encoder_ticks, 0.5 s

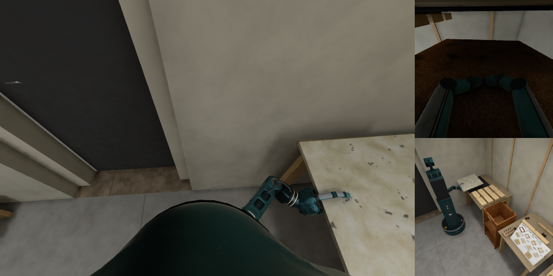R joints 47 14 63 -87 -76 46, 264 -502 111, -1 -96 28, 86 13 49, 17, tips 0 -12 148, 12 7 149, -21 12 152. Torso joints 683. Base. Camera 105 -10 747, 58 -3 -82, -6 -100 0
2587,2207,2768,1056,1178,2569,17,0,-12,148,12,7,149,-21,12,152,683,0,0,2048

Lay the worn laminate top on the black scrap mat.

2594,2224,2711,978,1163,2668,2,0,-1,142,-6,-3,138,5,-3,136,684,33,0,2046
